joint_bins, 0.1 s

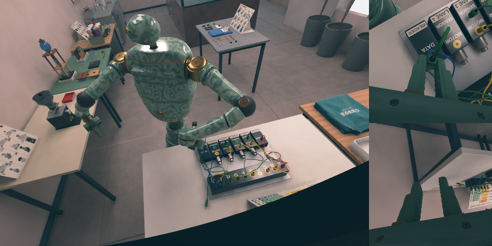R joints 82 12 131 87 -32 -126 49, 347 -405 150, 28 71 -65, -93 37 1, 26. L joints 75 62 -101 118 127 -109 83, 253 297 197, -48 7 -87, 16 99 -1, 14. Torso joints 486. Base. Camera 760 521 985, -59 -34 -73, -37 92 -13

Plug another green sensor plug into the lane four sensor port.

128 128 128 128 128 128 128 60 121 130 125 110 137 129 120 0 128 128 128 128
